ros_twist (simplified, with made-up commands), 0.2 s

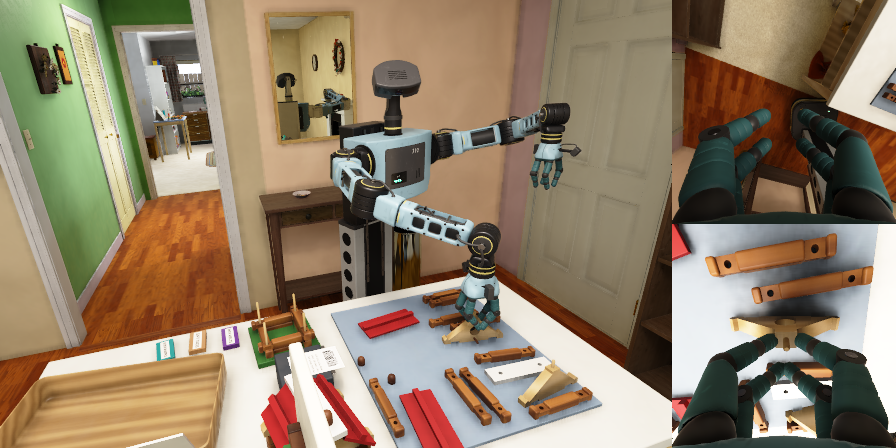R 603 -242 79, 0 0 -100, 49 87 0, 15, tips 19 -13 130, 19 18 130, -19 5 130, -19 -5 130. L 465 296 302, 0 0 -100, 0 -100 0, 27, tips 19 22 131, 19 -22 131, -19 -22 131, -19 22 131. Base. Camera 1081 -997 674, -76 54 -36, 59 80 -5

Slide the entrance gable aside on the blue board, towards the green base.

right_twist: {linear: {x: 0.000, y: 0.000, z: 0.000}, angular: {x: 0.00, y: 0.00, z: 0.00}}
right_gripper: {position: 0.000}
right_thumb: {thumb_x: 0.000, thumb_y: 0.007, thumb_z: -0.005}
right_index: {index_x: 0.000, index_y: -0.012, index_z: -0.016}
right_middle: {middle_x: 0.000, middle_y: -0.012, middle_z: -0.022}
right_ring: {ring_x: 0.000, ring_y: 0.012, ring_z: -0.022}
left_twist: {linear: {x: 0.000, y: 0.000, z: 0.000}, angular: {x: 0.00, y: 0.00, z: 0.00}}
left_gripper: {position: 0.027}
left_thumb: {thumb_x: 0.000, thumb_y: 0.000, thumb_z: 0.000}
left_index: {index_x: 0.000, index_y: 0.000, index_z: 0.000}
left_middle: {middle_x: 0.000, middle_y: 0.000, middle_z: 0.000}
left_ring: {ring_x: 0.000, ring_y: 0.000, ring_z: 0.000}
cmd_vel: {linear: {x: 0.000, y: 0.000}, angular: {z: 0.00}}
